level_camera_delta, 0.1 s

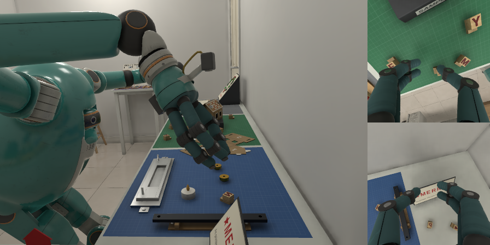R 43 151 377, 52 79 -33, -38 -13 -92, 33, tips 0 -25 145, 12 25 146, -12 25 146. L -40 319 1354, 0 100 -1, -53 -1 -85, 32, tips 0 25 146, 12 -24 147, -12 -24 147. Base. Camera 379, -2 26 96, 100 6 0

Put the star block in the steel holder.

R500500500500500500501t500499500i500501500m500501500 L501500499500500500499t500501500i500500500m500500500 B500500500
